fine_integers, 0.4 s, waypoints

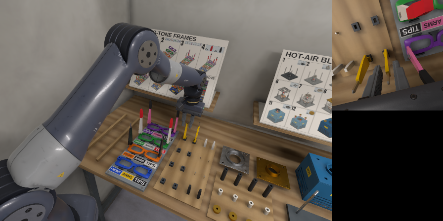R 432 -462 90, 0 0 -100, 56 83 0, 22. Camera -154 -221 568, 81 -19 -55, -18 -98 8
43200,-46174,9011,9146,30004,-16,2239

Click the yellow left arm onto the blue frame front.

43199,-46176,8426,9141,29988,-18,2239
